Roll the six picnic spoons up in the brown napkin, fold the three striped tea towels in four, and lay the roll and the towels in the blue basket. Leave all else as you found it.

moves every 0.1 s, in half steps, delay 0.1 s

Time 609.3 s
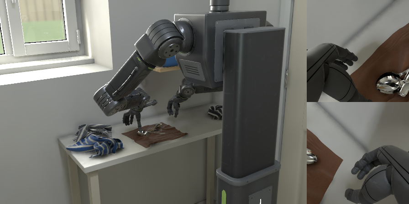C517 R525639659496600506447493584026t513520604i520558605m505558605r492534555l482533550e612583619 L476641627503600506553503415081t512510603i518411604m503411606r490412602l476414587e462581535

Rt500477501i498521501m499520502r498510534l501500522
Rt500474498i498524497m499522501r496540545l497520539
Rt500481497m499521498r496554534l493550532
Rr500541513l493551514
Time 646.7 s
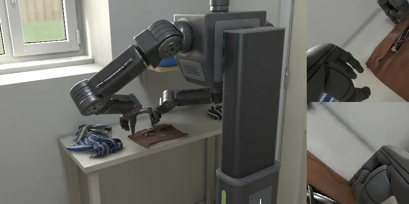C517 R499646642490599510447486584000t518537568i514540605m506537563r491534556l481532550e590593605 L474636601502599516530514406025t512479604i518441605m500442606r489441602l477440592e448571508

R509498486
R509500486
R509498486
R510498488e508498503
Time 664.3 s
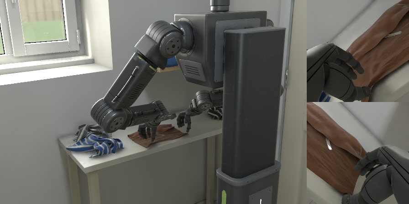C517 R535643621491599508444488582044t513511604i517567605m503567605r490568602l477567592e628590600 L495645596499599512548511413023t512479605i518443605m500443606r489443602l477441592e463587510

R499512501492500494500t500506500i500493500m500494500r500495500 L501510504489500497500
R499512501492500491500t500504500i500495500m500496500r500495500l500495500 L501510501489500497500
R499510501492500491500t500504500i501495500m500496500r500494500l500496500 L501510501490500495500
R500508500t500504500i501496500m500496500r500495500 L501506501
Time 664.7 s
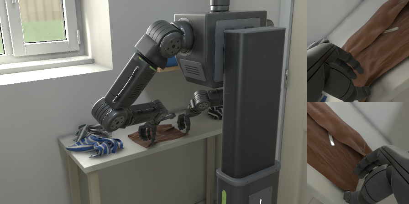C517 R535646621496600503444495583031t513517604i517561605m504561605r490562603l477561592e626590602 L496647597501600505548504413023t512479605i518443605m500443606r489443602l477441592e463587512

Rt500504500
Rm500499500
Rt501515496i499492498m500496499
Rt500503499i499498500m500499500
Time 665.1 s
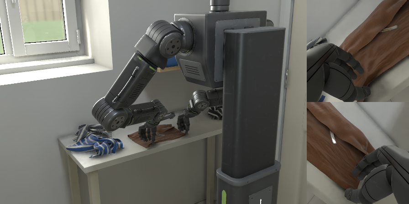C517 R535647622497600501444498583024t513521604i518557605m504558605r490558603l476559592e625590602 L496647597502600503548502412023t512479605i518443605m500443606r489443602l477441592e464587513

Rt501512497i499494499m500497500
Rt499494502i500504501m500501501
hold
hold
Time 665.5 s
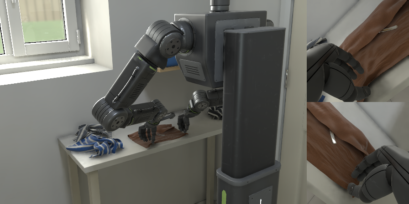C517 R535647622497600501444498583014t513528603i517554605m504556605r490558603l476559592e625590602 L496647597503600503548502412023t512479605i518443605m500443606r489443602l477441592e464587513

R501504499499500499500 L501504499497500500500
R501510499 L501508499496500501500
R500514500499500496500 L501510499496500501500
R500514500 L501510499496500501500
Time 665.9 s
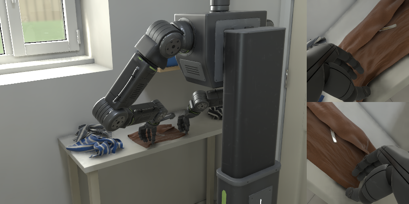C517 R535648622498600500444499583021t512523605i517557605m504556605r490558603l476559592e625590602 L496648597502600502548501412023t512479605i518443605m500443606r489443602l477441592e464587514

L500508497
R500504497
hold
hold
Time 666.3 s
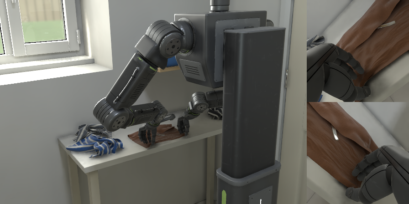C517 R535649622499600500444500583021t512523605i517557605m504556605r490558603l476559592e624591602 L496649597502600500548499412023t512479605i518443605m500443606r489443602l477441592e464587515

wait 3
L500498500
hold
hold
R501504499499500499500 L500504500501500501500
R503508497 L500508500
R503508497500502497500
L501504499
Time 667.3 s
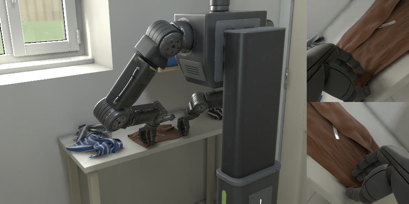C517 R535650622500600500444500583021t512523605i517557605m504556605r490558603l476559592e623591602 L495650597501600501548500412023t512479605i518443605m500443606r489443602l477441592e465588515

hold
R501500499500500500500 Lm501500500
hold
Lm501500500
Lm501500500
R501500499 L501500499
